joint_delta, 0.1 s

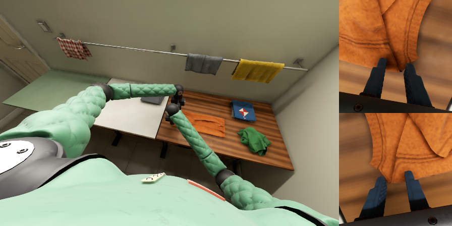R joints 18 5 -48 102 10 -108 50, 594 96 39, 11 -7 -99, 0 -100 7, 28. L joints 59 33 -87 89 71 -76 -122, 744 94 38, -10 -7 -99, -1 100 -7, 28. Torso joints 857. Base. Camera 135 21 826, 57 14 -81, 24 -97 0

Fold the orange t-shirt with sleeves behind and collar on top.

R500500500499500501500500 L499500500500499501500500 B500500500
